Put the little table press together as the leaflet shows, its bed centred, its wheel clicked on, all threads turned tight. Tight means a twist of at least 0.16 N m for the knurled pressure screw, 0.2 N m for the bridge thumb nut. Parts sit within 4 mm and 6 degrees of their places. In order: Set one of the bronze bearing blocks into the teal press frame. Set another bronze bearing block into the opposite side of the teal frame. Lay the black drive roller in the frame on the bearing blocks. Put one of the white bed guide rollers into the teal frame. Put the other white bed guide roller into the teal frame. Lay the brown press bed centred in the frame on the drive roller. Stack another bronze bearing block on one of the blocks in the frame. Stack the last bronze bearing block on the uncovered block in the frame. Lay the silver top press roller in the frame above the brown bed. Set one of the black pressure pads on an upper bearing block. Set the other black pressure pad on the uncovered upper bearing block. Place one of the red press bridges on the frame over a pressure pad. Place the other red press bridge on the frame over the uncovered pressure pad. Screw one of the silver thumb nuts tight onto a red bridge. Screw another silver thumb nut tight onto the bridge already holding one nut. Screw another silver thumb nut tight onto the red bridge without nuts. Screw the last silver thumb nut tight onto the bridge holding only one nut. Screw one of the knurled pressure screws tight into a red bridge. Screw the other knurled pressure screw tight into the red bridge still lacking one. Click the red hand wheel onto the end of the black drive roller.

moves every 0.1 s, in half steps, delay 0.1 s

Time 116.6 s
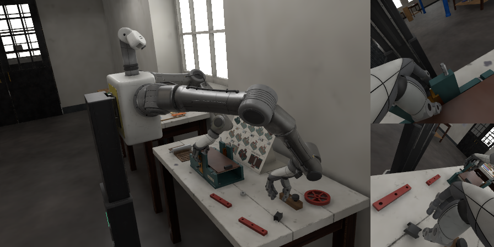C517 R583665512500600500423500563027t515529634i525572635m506572635r489572631e554553469 L508662619491598518594502534020t515469634i525432636m506433636r489434631e509563676

Li500499500m500499500
L496486502t499504500i500495500m500494500r500495500
L496464502t499508500i500491499m500491499r500491500
L495436504t498510501i500490500m500489500r500488500
L493408508500496500500t498510500i500489500m500489500r500488500
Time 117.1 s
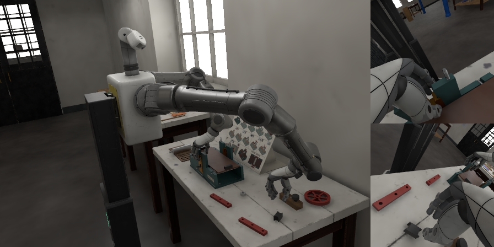C517 R583665512500600500423500563027t515529634i525572635m506572635r489572631e554553469 L508655620492598518594502534036t514476634i525424635m506424635r489424632e509558678

L480424533498482501500t499509500i500491500m500490500r500489500e470442554
L458474577496462500500t499505500m500494500
L446516607494448496500
L445534618494442496500r500499500
L451538618494442496500
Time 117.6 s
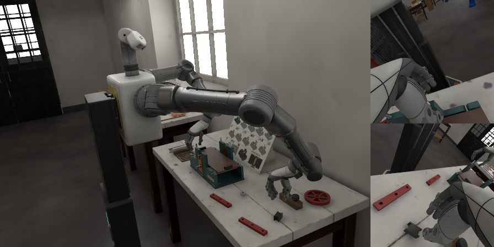C517 R583664512500600500423500563027t515529634i525572635m506572635r489572631e554553468 L498650640489599511576502565053t513484634i525415635m507415635r489414631e486551704

L456538613496442495500
L458538614497440493500
L461538615498440492500
L462538617498440492500e374504538
L464538618498440492500
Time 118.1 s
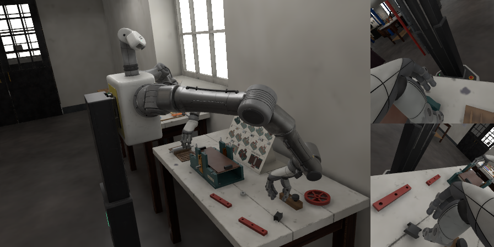C517 R582664512500600500423500563027t515529634i525572635m506572635r489572631e554553468 L487660671491600501529502596053t513484634i525415635m507414635r489414631e447553722

L469538618500440491500
L471538617501440493500
L474534609503444492500
L478530596503450492500
L485526577504460494500
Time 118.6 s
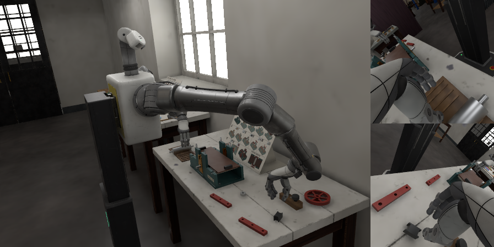C517 R582664512500600500423500563027t515529634i525572635m506572635r489572631e554553469 L479671704498600498471501596053t513484634i525415635m507415635r489414631e422556724

L490524555502472495500
L495516531503484497500
L498508510
L502500499502498499500
hold
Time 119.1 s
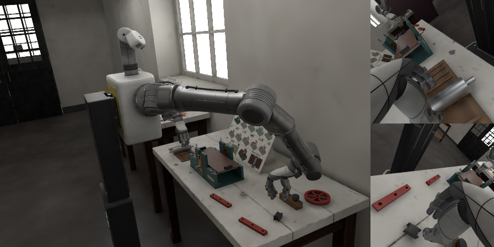C517 R583664512500600500423500563027t515529634i525572635m506572635r489572631e554553469 L478674711499600500461500592053t513484634i525415635m507414635r489414631e418559724

hold
hold
hold
L501498497
hold
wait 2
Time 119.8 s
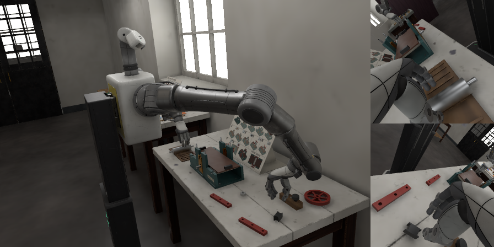C517 R583664512500600500423500563027t515529634i525572635m506572635r489572631e554553469 L479674710500600500461500592053t513484634i525415635m507414635r489414631e418558724

L490512493499500498500
L482524489
L482530489
L487530491
L493530494
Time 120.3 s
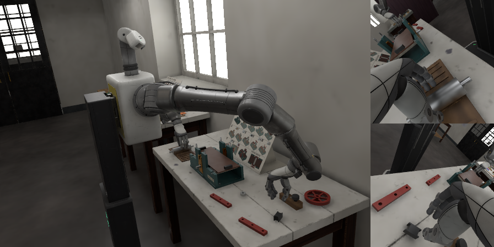C517 R582664512500600500423500563027t515529634i525572635m506572635r489572631e554553469 L476680708500600499461501592053t513484634i525415635m507414635r489414631e418563724

L497526497
L497516499
hold
hold
hold
hold
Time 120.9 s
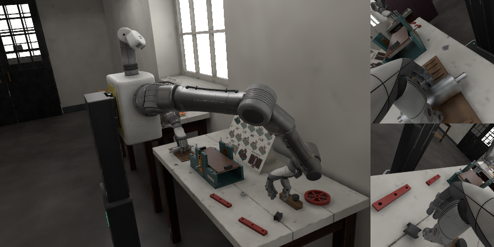C517 R583664512500600500423500563027t515529634i525572635m506572635r489572631e554553469 L475684708500600499461501592053t513484634i525415635m507414635r489414631e418566723

hold
hold
L497498499
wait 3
Lt501496500i500503500m500504500r500504500
Lt501493500i500507500m500507500r500507500
Lt502490500i500510500m500510500r500510500
Lt502489500i500511500m500511500r500511500
Lt502489500i500511500m500511500r500511500
